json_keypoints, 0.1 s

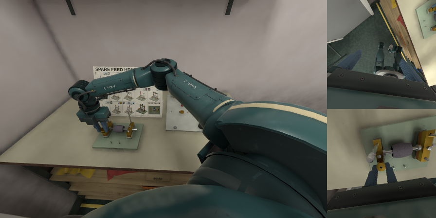R 538 -68 920, -1 1 -100, -65 -76 0, 23. L 305 177 1165, 0 0 -100, 0 -100 0, 110. Base. Head -42 40. Camera 92 -57 1329, 57 -51 -64, -67 -74 0
{"right": {"points": [539.0, -68.8, 1039.6, 552.0, -51.3, 919.6, 523.9, -84.0, 919.5]}, "left": {"points": [304.9, 177.3, 1284.8, 305.1, 112.1, 1164.9, 304.9, 242.1, 1164.7]}, "base": [0.0, 0.0, 0.000], "head": [-0.735, 0.697]}

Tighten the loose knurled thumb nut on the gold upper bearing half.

{"right": {"points": [540.6, -67.1, 1039.6, 548.6, -62.4, 919.5, 530.0, -69.9, 919.6]}, "left": {"points": [304.9, 177.5, 1284.5, 305.2, 112.3, 1164.6, 304.9, 242.3, 1164.4]}, "base": [0.1, 0.0, 0.000], "head": [-0.732, 0.698]}
